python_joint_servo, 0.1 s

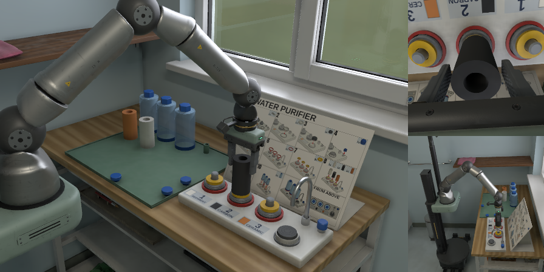R joints 23 44 -3 90 3 47 -28, 564 -241 148, 0 0 -100, -1 100 0, 68. Torso joints 574. Base. Camera -341 -938 765, 66 62 -42, 69 -72 2
arm.servo_j([0.395, 0.765, -0.052, 1.567, 0.051, 0.812, -0.482])
arm.gripper.move(0.068)
torso.move(0.574)
base.move(0.000, 0.000, 0.000)

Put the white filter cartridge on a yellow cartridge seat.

arm.servo_j([0.385, 0.716, -0.054, 1.567, 0.048, 0.861, -0.471])
